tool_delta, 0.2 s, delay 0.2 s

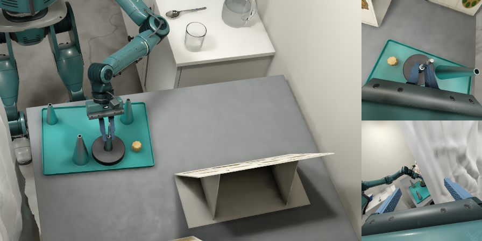R -557 1240 959, 97 7 -24, -25 17 -95, 110. L -49 1436 904, 17 81 -56, -96 0 -29, 15. Base. Camera 1530, 10 82 56, 99 -13 0

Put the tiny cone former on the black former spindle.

L498501503500500500517 B500500500
